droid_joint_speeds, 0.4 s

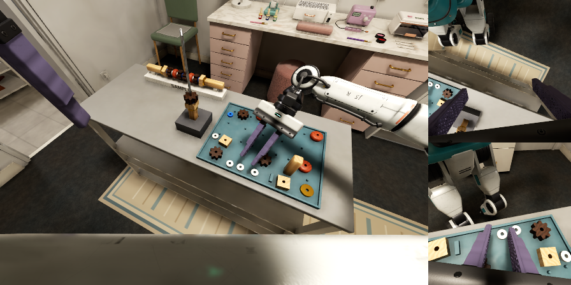R joints 69 41 -79 86 -64 87 -93, 390 -111 818, -46 48 -74, 72 70 1, 33. L joints 144 64 -104 122 128 -106 67, 300 270 1084, 0 0 -100, -11 99 0, 128. Torso joints 300. Camera 142 0 1257, 57 0 -82, 0 -100 0

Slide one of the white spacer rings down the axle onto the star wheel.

[0.01, 0.02, -0.14, 0.02, 0.00, 0.16, -0.35, 0.74, 0.00, 0.00, 0.00, -0.01, 0.00, 0.00, 0.00, 0.00, -0.002]
